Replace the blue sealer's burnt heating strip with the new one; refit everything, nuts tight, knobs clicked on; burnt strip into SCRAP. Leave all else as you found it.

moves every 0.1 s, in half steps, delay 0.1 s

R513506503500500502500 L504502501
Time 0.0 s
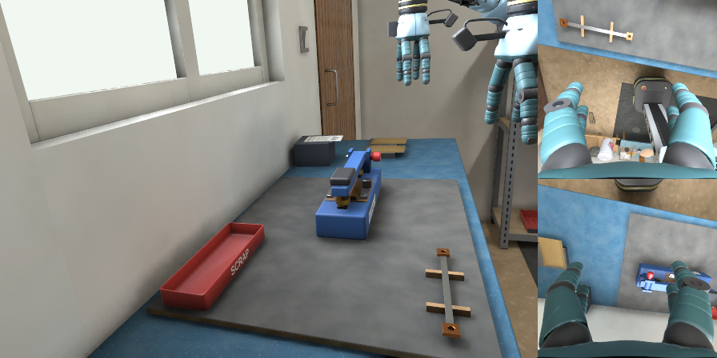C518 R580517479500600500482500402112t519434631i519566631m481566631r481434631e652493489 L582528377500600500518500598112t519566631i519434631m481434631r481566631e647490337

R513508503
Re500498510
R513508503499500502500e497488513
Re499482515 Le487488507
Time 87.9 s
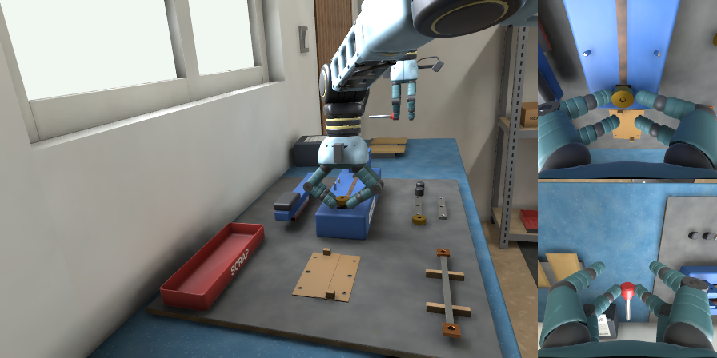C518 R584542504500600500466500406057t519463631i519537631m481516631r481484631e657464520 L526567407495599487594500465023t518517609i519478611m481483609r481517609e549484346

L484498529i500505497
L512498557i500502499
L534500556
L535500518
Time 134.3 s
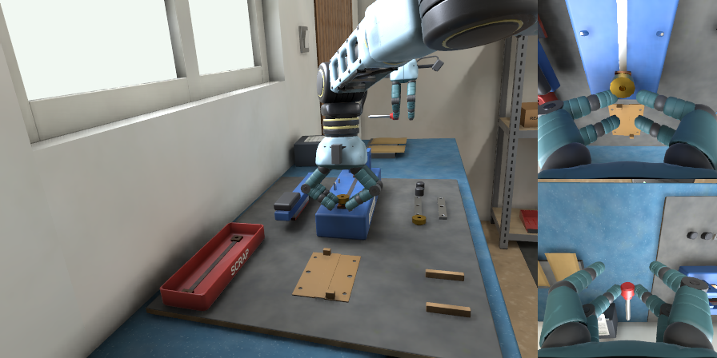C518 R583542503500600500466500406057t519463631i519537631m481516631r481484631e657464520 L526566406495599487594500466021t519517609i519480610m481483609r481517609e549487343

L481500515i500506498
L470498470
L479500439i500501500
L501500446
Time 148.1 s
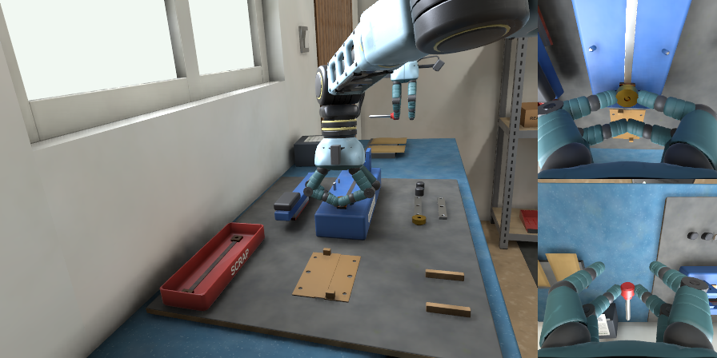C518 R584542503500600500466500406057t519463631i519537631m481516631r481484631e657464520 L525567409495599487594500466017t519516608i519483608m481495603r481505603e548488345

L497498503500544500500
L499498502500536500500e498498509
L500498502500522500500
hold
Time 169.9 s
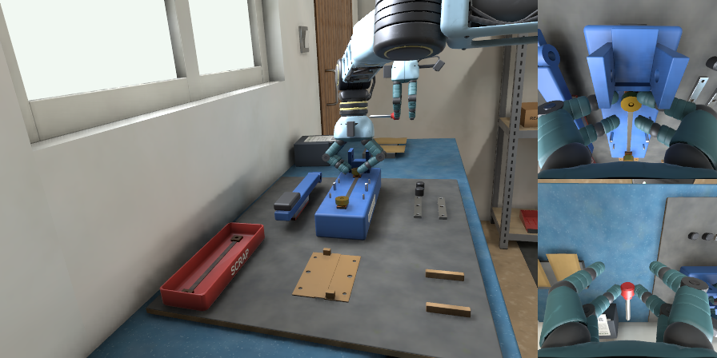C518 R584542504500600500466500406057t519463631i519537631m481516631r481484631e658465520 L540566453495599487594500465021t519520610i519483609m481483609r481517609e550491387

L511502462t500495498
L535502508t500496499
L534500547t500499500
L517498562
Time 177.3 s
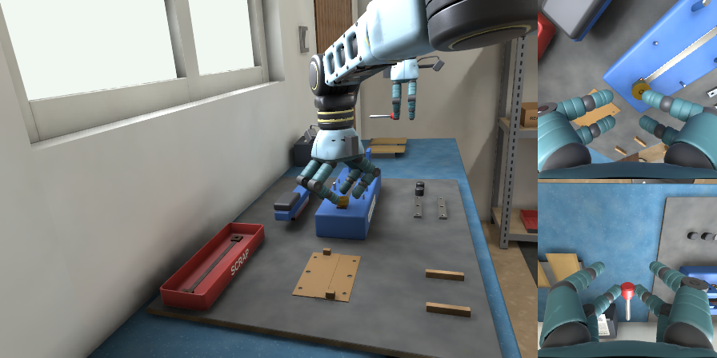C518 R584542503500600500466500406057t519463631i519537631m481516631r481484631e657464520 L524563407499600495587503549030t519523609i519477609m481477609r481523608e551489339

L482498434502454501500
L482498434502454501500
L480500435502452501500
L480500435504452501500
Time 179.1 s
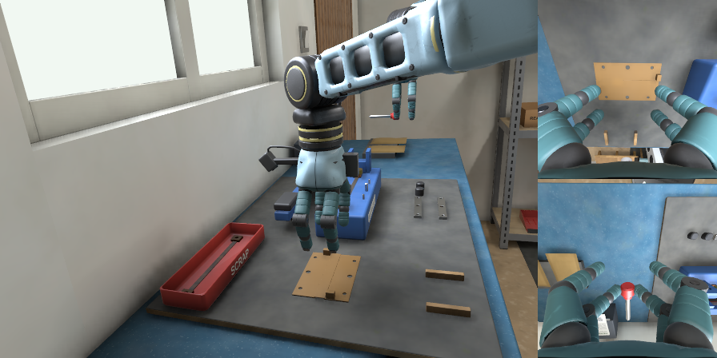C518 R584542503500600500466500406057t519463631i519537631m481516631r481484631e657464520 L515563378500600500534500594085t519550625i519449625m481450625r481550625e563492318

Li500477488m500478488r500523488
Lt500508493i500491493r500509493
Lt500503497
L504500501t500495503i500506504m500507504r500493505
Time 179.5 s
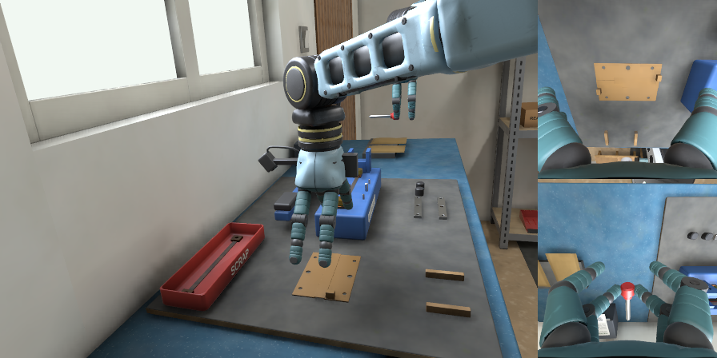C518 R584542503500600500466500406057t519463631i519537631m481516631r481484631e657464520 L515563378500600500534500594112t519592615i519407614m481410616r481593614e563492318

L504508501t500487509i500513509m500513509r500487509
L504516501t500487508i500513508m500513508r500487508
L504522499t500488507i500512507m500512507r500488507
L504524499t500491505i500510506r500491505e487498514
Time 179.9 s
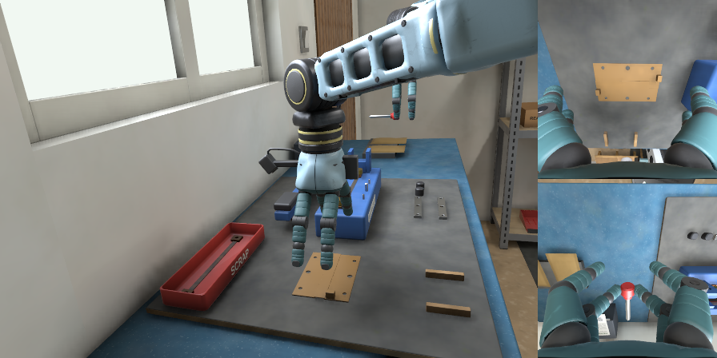C518 R584542503500600500466500406057t519463631i519537631m481516631r481484631e657464520 L515564378500600500534500594112t519582622i519417621m481419622r481583621e562492319

L504524499t500496502i500507504m500512506r500494503e487498514
L504524501t500497502i500504503m500502502r500496503e485500516
L504528501t500496502i500508504m500507503r500492504e485504516
L504534501t500487505i500520507m500518506r500479507e486504518
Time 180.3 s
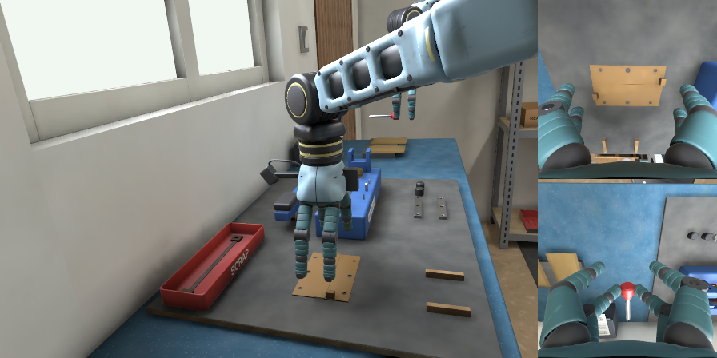C518 R584542503500600500466500406057t519463631i519537631m481516631r481484631e657463520 L515568378500600500534500594112t519574626i519426626m481429628r481574626e562492319

L504538499t500498501i500505502m500504502r500496502
L504538499t500504499i500494498m500493497r500506498
L504526499i500489496
L504518499m500490496
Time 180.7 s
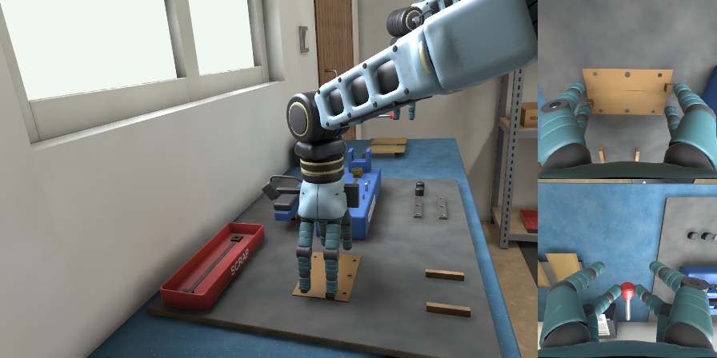C518 R584542503500600500466500406057t519463631i519537631m481516631r481484631e657463520 L515574379500600500534500594112t519570628i519434630m481435630r481566630e561493321

Lm500496498
Lm500499499
hold
hold
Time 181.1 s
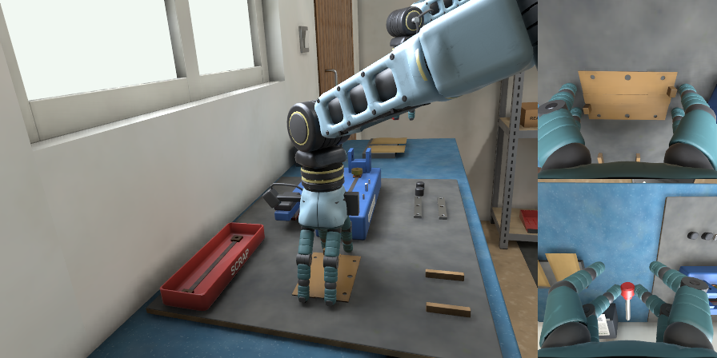C518 R584542503500600500466500406057t519463631i519537631m481516631r481484631e657463520 L515577378500600500534500594112t519573627i519427627m481426627r481573628e560493321

hold
Lt500495503m500511504
Lm500512505
Lm500512505
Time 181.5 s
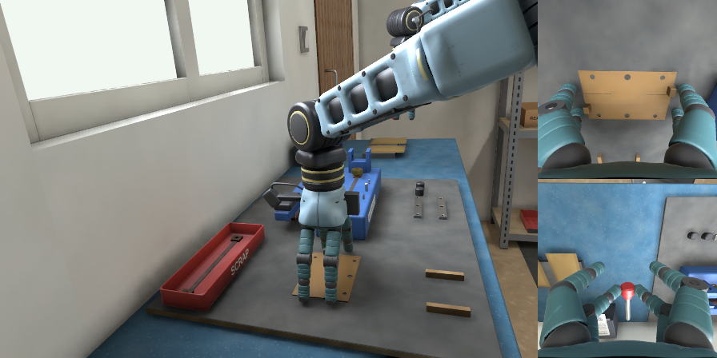C518 R584542503500600500466500406057t519463631i519537631m481516631r481484631e657463520 L515577378500600500534500594112t519571629i519427627m481431628r481573628e560493321

Lt500495503m500512504
Lt499492504m500512504
Lt499489505
Lt499488505
Lt499489504m500512504
Lm500513504
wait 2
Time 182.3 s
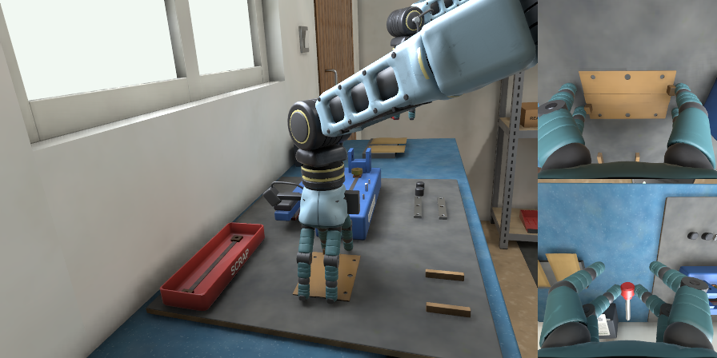C518 R584542503500600500466500406057t519463631i519537631m481516631r481484631e657463520 L515576379500600500534500594112t518569630i519427627m481432629r481573628e560493321

L504496499
L504488499
L504456499
L502424501
L505410503
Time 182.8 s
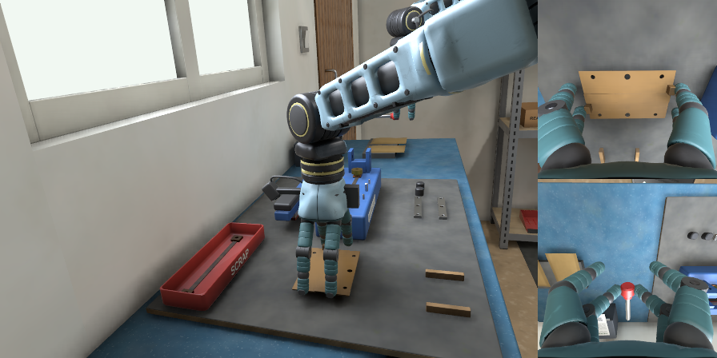C518 R584542503500600500466500406057t519463631i519537631m481516631r481484631e657463520 L515572378500600500534500594112t518569630i519427627m481432629r481573628e561493321

L506412507
L510430516
L513448528
L518466541
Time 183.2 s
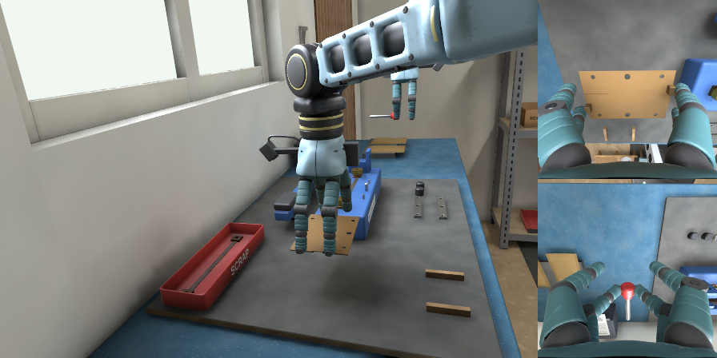C518 R584542503500600500466500406057t519463631i519537631m481516631r481484631e657463520 L516558380499600500534500594112t518569630i519427627m481432629r481573628e563491318

L523478554500502498500
L527488570
L532494583e461486559
L538498596e456482574
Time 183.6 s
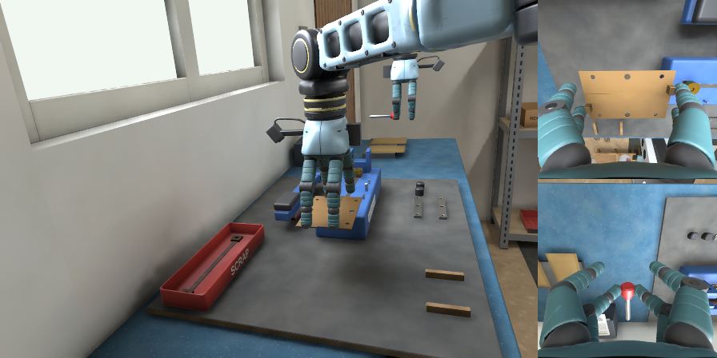C518 R584542503500600500466500406057t519463631i519537631m481516631r481484631e657463520 L519554390500600500534500594112t518569630i519427627m481432629r481573628e559489323

L543498607
L544498615500502502500
L545498617
L543500609
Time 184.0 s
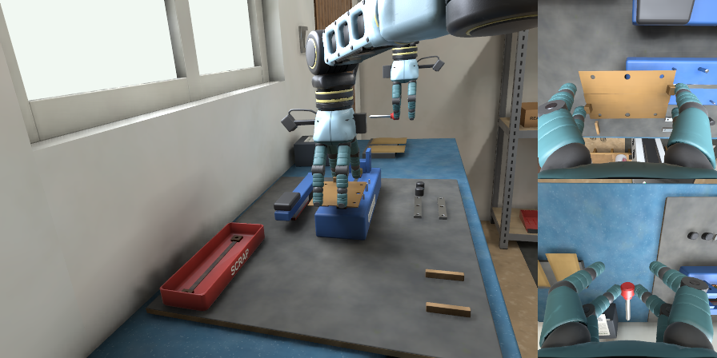C518 R584542503500600500466500406057t519463631i519537631m481516631r481484631e657464520 L525554409500600499535501594112t518569630i519427627m481432629r481573628e552486335

L541500601
L536498588
L531498575e488494577
L525500562502502500500
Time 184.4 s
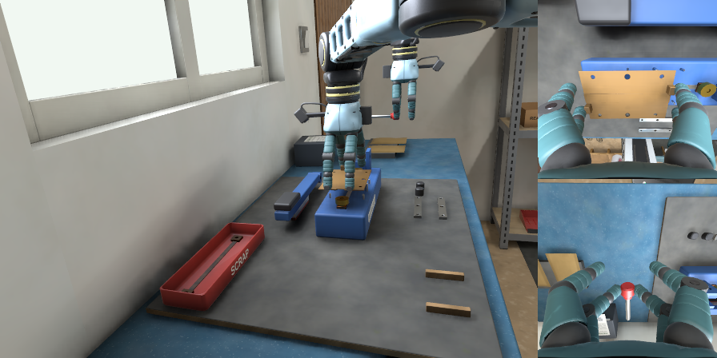C518 R584542503500600500466500406057t519463631i519537631m481516631r481484631e657463520 L532554426500600499535501594112t518569630i519427627m481432629r481573627e548485350

L520504549
L516512531
L511518520
L507516511
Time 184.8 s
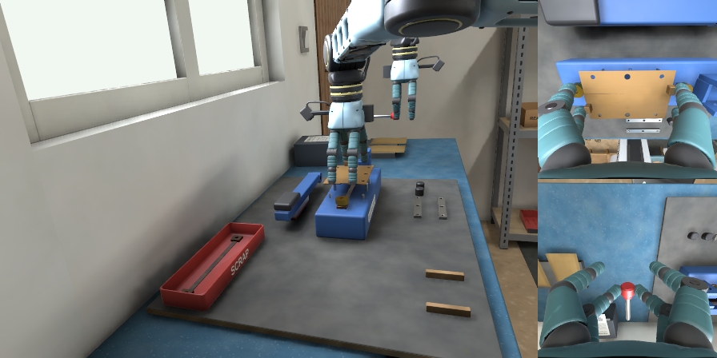C518 R584542503500600500466500406057t519463631i519537631m481516631r481484631e657463520 L534555434500600500536500593112t518569630i519427627m481432629r481573627e546484359

hold
hold
hold
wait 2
L503508497
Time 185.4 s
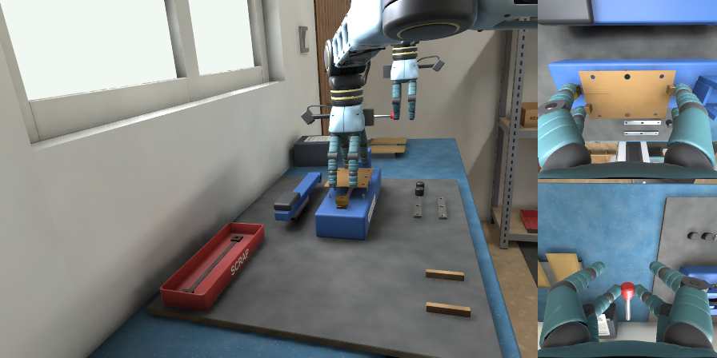C518 R584542503500600500466500406057t519463631i519537631m481516631r481484631e657463520 L535557435500600500536500593112t518569630i519427627m481432629r481573628e546485361

L503516497502500501500
L503522497
L502524500
L502524500
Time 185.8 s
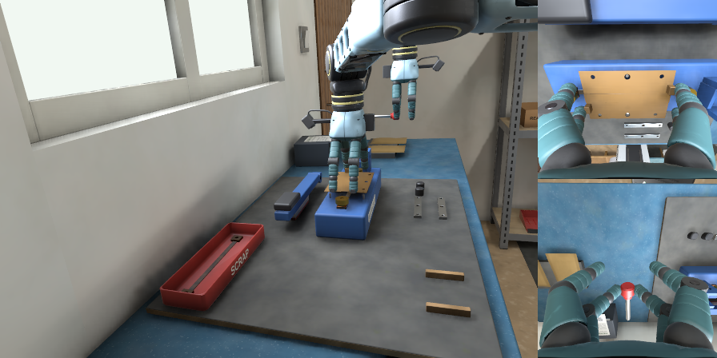C518 R584542503500600500466500406057t519463631i519537631m481516631r481484631e657463520 L535560435500600501536499593112t518569630i519427627m481432629r481573627e546486360

L502524500
L504516499
hold
L504502501
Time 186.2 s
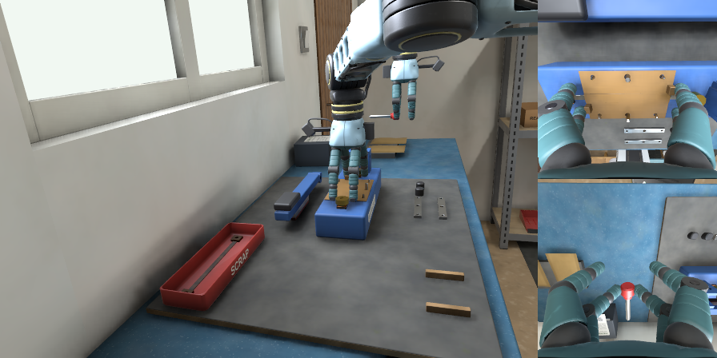C518 R584542503500600500466500406057t519463631i519537631m481516631r481484631e657463520 L534563435500600501536499593112t518569630i519427627m481432629r481573627e546488360

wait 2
Lt499493503m500510504
Lt500498501m500503501
Lt500501499i500499499m500499500r500501499
Lt500503498i500496498m500498500r500504498
Lt500505497i500494496m500496498r500506496
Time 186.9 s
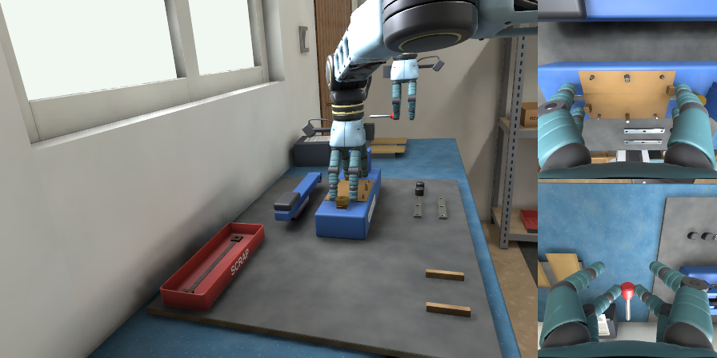C518 R584542503500600500466500406057t519463631i519537631m481516631r481484631e657463520 L535564435500600501536499593112t518570630i519427627m481430629r481573627e546488361

Lt500506496i500497498m500493496r500502498
Lt500504497i500501501m500495497r500499500
Lt500501499m500498499
L504496499
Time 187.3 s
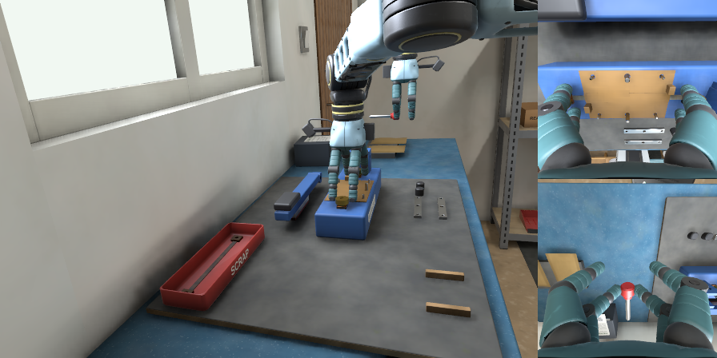C518 R584542503500600500466500406057t519463631i519537631m481516631r481484631e657463520 L534564435500600501536499593112t518575626i519424625m481425626r481576625e546488361

L504476499r500499501
L506456499i500501500
L526450498
L548456494
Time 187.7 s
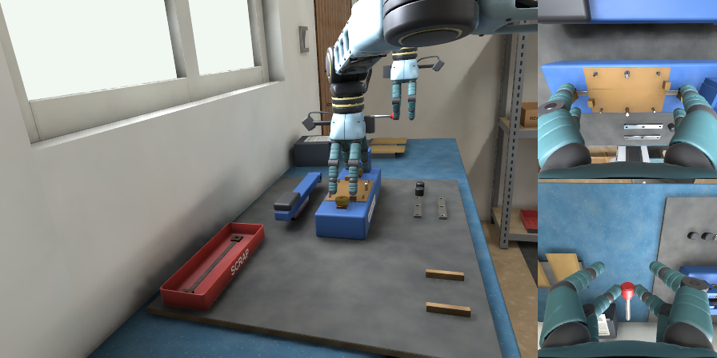C518 R584542503500600500466500406057t519463631i519537631m481516631r481484631e657463520 L535559435499600501536499593112t518575626i519425626m481425626r481575626e546487360

L562468493
L562476493
L544486495
hold
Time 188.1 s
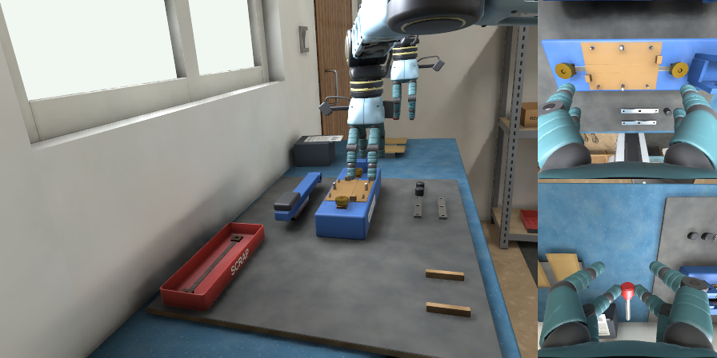C518 R584542503500600500466500406057t519463631i519537631m481516631r481484631e657464520 L544553434499600501536499593112t518575626i519426626m481425626r481575626e547484358

hold
hold
hold
Lt500499500m500501500r500499500
Lt500497502i500502502m500503502r500497502
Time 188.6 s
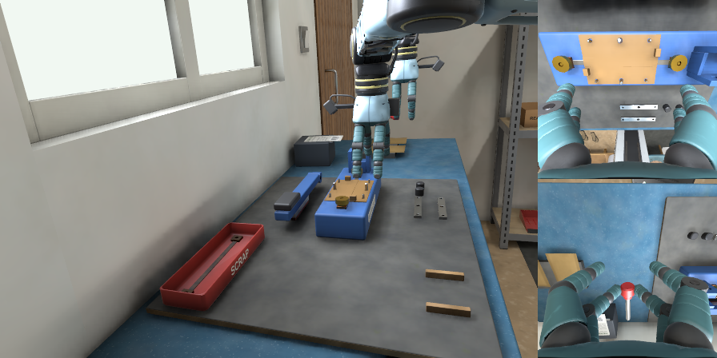C518 R584542503500600500466500406057t519463631i519537631m481516631r481484631e657464520 L546553433500600501536499593112t518575626i519426626m481425626r481575626e547484357

Lt500494503i500505503m500506503r500494503
Lt500493504i500507504m500507504r500493504
Lt500494503i500507503m500506503r500494503
hold
Lm500502501r500498501
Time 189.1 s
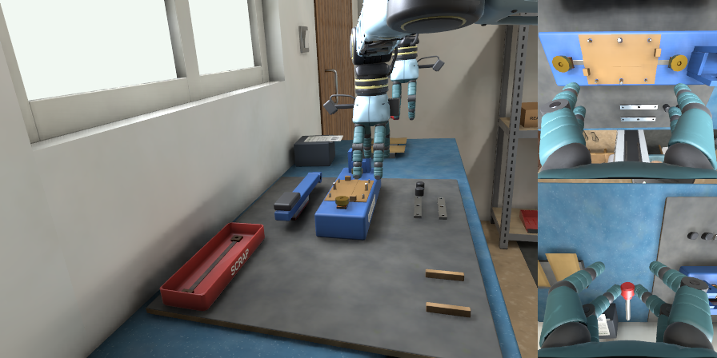C518 R584542503500600500466500406057t519463631i519537631m481516631r481484631e657463520 L546553433500600501536499593112t518568630i519431630m481432630r481568630e547484357

Li500501501
hold
L508502500498506500500t500487500i500513500m500513500r500487500
L518508498498520500500
L528512497500532500500t500488500i500511500m500512500r500488500
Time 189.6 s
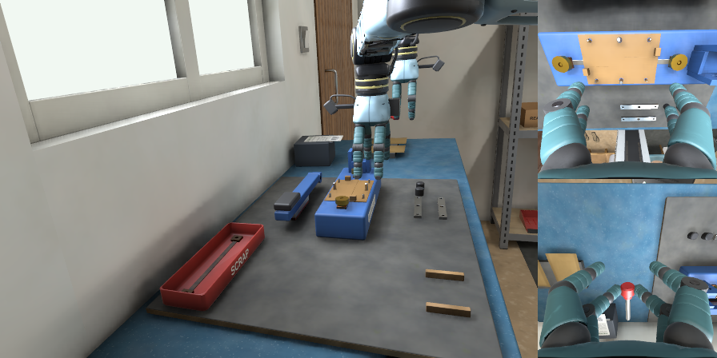C518 R584542503500600500466500406057t519463631i519537631m481516631r481484631e657463520 L546553433500600501538500593103t518559631i519440632m481439631r481560631e547484357

L532514496500538500500t500489500i500511500m500512500r500489500
L534514496500540500500t500488495i500512497m500512497r500488497e499502506
L532514496500540500500t500488491i500511495m500512493r500488493
L534512498500540500500t500483483i500513487m500515486r500486486
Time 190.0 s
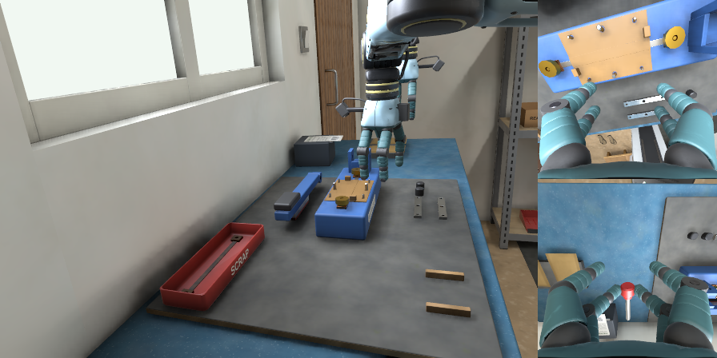C518 R584542503500600500466500406057t519463631i519537631m481516631r481484631e657464520 L551556433500600501558500582073t518544629i519454630m481454630r481546630e547484358

L534512498500540500500t500486484i500516483m500516483r500484483
L534514496500540500500t499489488i500514485m500513486r500487486
L532514496500540500500t500492493i500510489m500509490r500490490
L532514496500540500500t500491497i500508493m500508494r500491494
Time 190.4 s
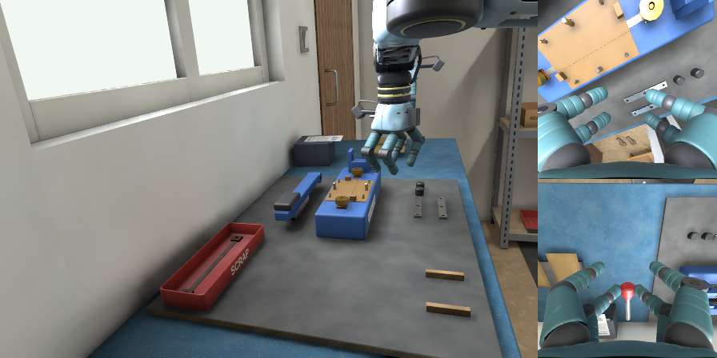C518 R584542503500600500466500406057t519463631i519537631m481516631r481484631e657464520 L556558432500600501576500565040t518527611i519471614m481472613r481529613e547485358

L534514498500540500500t500497499i500508497m500508497r500492497
L534514496498540500500t500496500i500503499m500503499r500498499
L534514496498540500500t500498500i500505500m500504500r500496500
L532514496500540500500t500496499i500504498m500504498r500496498
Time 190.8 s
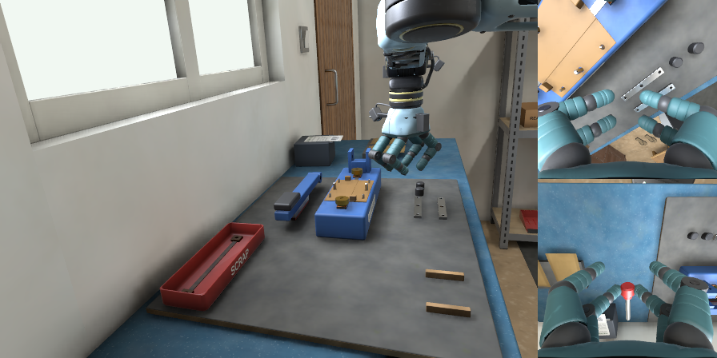C518 R584542503500600500466500406057t519463631i519537631m481516631r481484631e657464520 L562560432500600500589500545026t518520609i519478610m481479609r481522610e546486359

L534514496500540498500t500499499i500501499m500501499r500499499
L532514496500540500500t501500500i500501500m500501500r500499500
L534514498500540500500t500501500
L534514498500540500500e499500513
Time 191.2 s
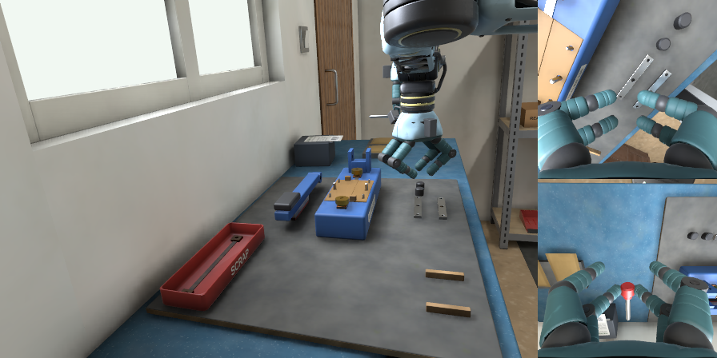C518 R584542503500600500466500406057t519463631i519537631m481516631r481484631e657464520 L567563431500600500598500522022t519519609i519481609m481481609r481519609e546487360

L534514498500540500500
L532514496500540500500
L532514496500540500500
L534516496500540500500
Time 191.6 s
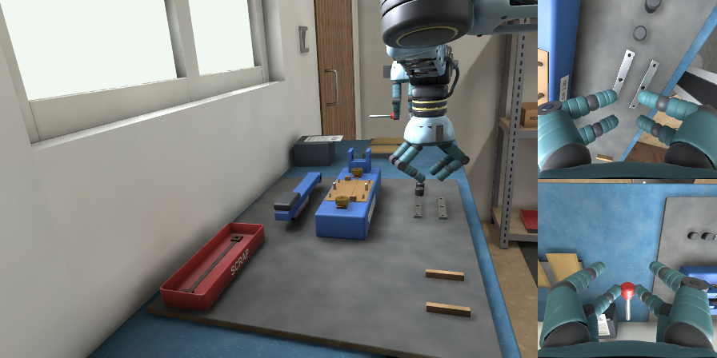C518 R584542503500600500466500406057t519463631i519537631m481516631r481484631e657463520 L572565431500600500600500497022t518519609i519481609m481481609r481519609e546487363

L534518496498540500500
L532528496498538500500
L528540497500534500500
L522540499500524500500
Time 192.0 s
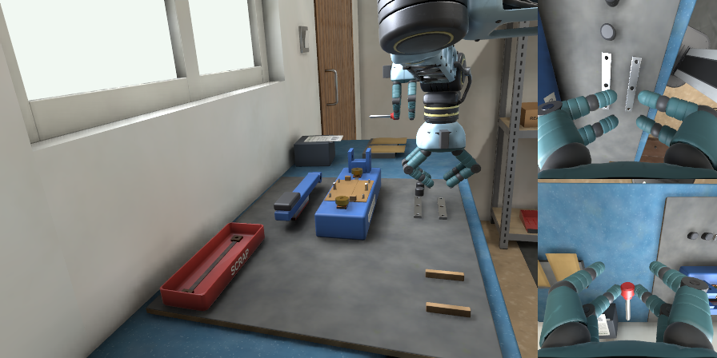C518 R584542503500600500466500406057t519463631i519537631m481516631r481484631e657463520 L577569430500600500596500474022t518519609i519481609m481481609r481519609e546488366

L512526499500514500500
L508512500
hold
hold
